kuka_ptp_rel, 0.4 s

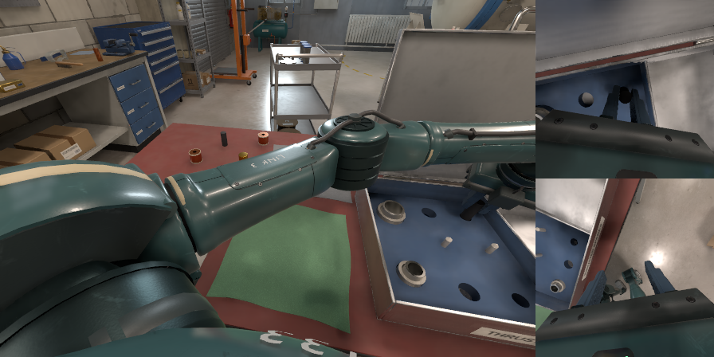R joints 133 64 -111 129 -75 91 -98, 358 -257 170, 17 -6 -98, -35 -94 -1, 68. L joints 89 -11 -85 38 67 -82 58, 636 -51 69, 35 6 -93, 15 -99 -1, 19. Torso joints 278. Base. Head 43 40. Camera 91 58 416, 56 52 -64, 68 -73 0

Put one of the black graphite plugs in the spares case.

R: PTP_REL {A1 0.12, A2 -0.01, A3 0.09, A4 -0.08, A5 0.16, A6 0.13, A7 -0.06}
L: PTP_REL {A1 -0.10, A2 -0.11, A3 -2.05, A4 -0.27, A5 1.48, A6 1.29, A7 0.36}
L: GRIP(14.0)
SET_torso({t1 -1.1})
